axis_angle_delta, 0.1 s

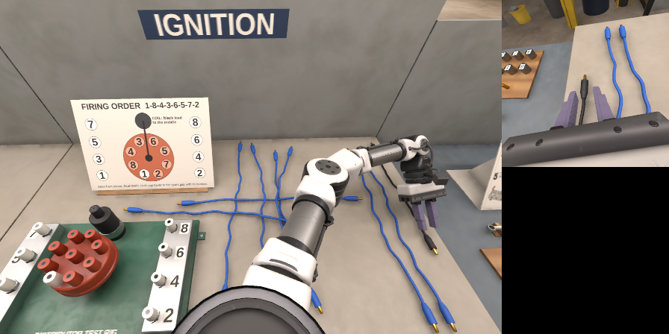R 553 -513 52, -76 -14 -64, -19 98 1, 28. Base. Head -2 47. Camera 250 -2 633, 68 -2 -73, -3 -100 0

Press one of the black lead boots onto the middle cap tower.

position: -2.5 -0.6 -1.8; rotation: -0.37 -0.56 0.75 0.1
base: 0.0 0.0 0.0
